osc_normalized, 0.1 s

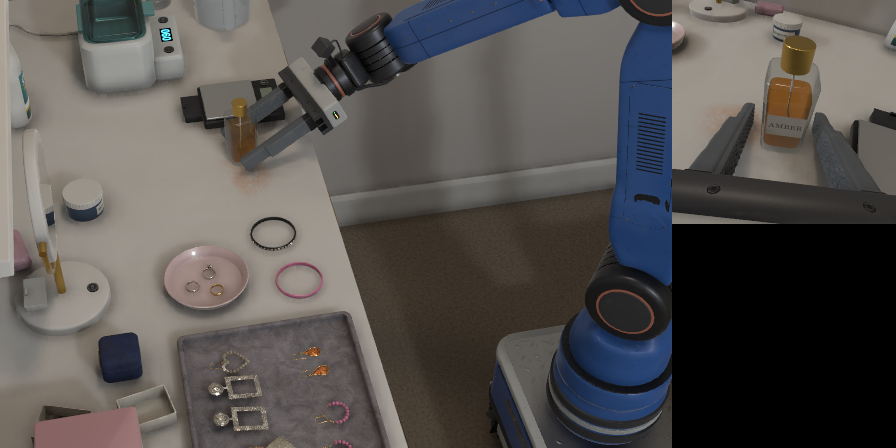R 881 -325 781, 88 23 -42, 25 -97 0, 65. Camera 1044 1028 1943, -17 -69 -70, -98 21 2

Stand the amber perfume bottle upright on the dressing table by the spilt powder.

[-0.024, -0.007, 0.019, 0.000, 0.000, 0.000, -0.12]
